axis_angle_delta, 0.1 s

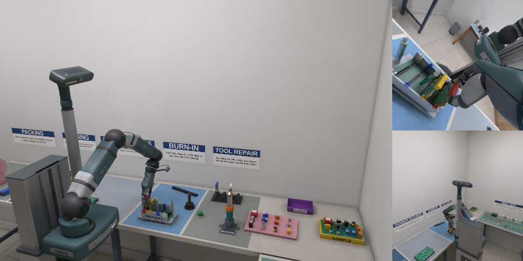R 149 446 125, -13 0 -99, -1 -100 0, 22, tips 15 21 124, 14 70 125, 7 45 63. Base. Camera 899 -882 969, -31 91 -29, 95 31 -3

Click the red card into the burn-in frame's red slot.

position: 0.0 0.0 -1.8; rotation: 0.96 0.15 -0.24 0.1; gripper: 0.6; thumb: 0.2 1.8 -0.4; index: 0.3 -1.7 -0.4; middle: 0.0 0.0 0.0
base: 0.0 0.0 0.0
